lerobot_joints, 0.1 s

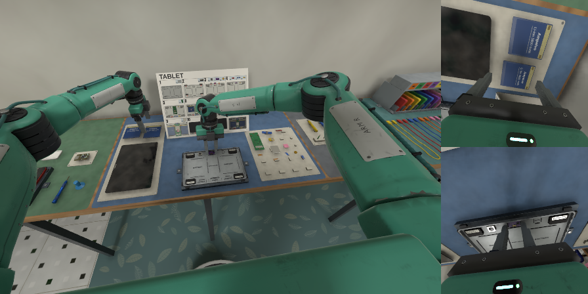R joints 92 13 -113 73 -67 78 54, 612 -39 21, -27 0 -96, 0 -100 0, 28. L joints 88 22 -99 44 96 -82 -68, 797 258 64, -1 0 -100, 100 -1 -1, 98. Torso joints 591. Base. Camera 133 -11 573, 67 -10 -74, -14 -99 0
{"right_j1.pos": 92.3, "right_j2.pos": 13.2, "right_j3.pos": -113.0, "right_j4.pos": 73.0, "right_j5.pos": -67.2, "right_j6.pos": 77.9, "right_j7.pos": 54.0, "right_grip.pos": 26, "left_j1.pos": 88.0, "left_j2.pos": 21.6, "left_j3.pos": -99.3, "left_j4.pos": 44.2, "left_j5.pos": 96.0, "left_j6.pos": -82.1, "left_j7.pos": -68.2, "left_grip.pos": 89, "t1.pos": 590.7, "forward.pos": 0.0, "left.pos": 0.0, "turn_left.pos": 0.0}

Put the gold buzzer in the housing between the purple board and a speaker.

{"right_j1.pos": 93.7, "right_j2.pos": 14.6, "right_j3.pos": -112.7, "right_j4.pos": 74.7, "right_j5.pos": -67.0, "right_j6.pos": 78.5, "right_j7.pos": 54.4, "right_grip.pos": 26, "left_j1.pos": 88.0, "left_j2.pos": 21.6, "left_j3.pos": -99.3, "left_j4.pos": 44.3, "left_j5.pos": 96.0, "left_j6.pos": -82.1, "left_j7.pos": -68.1, "left_grip.pos": 89, "t1.pos": 590.8, "forward.pos": 0.0, "left.pos": 0.2, "turn_left.pos": 0.0}
